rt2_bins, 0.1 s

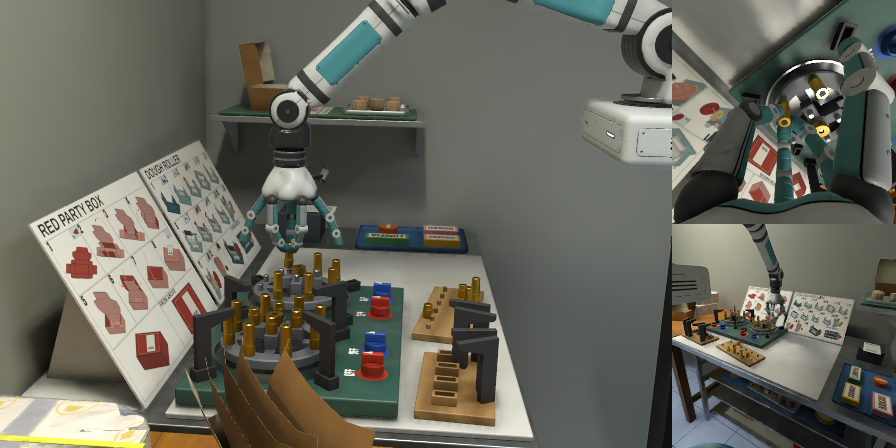R 710 30 134, 0 0 -100, -3 100 0, 11, tips 0 -14 146, 89 -29 145, 8 11 147, -8 11 146, -89 -29 145. Base. Camera 497 1464 525, 9 -97 -24, -100 -9 2

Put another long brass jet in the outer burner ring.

0 128 127 126 128 128 128 255 128 128 128 128 128 128 128 128 128 128 128 128 128 128 128 128 128 128
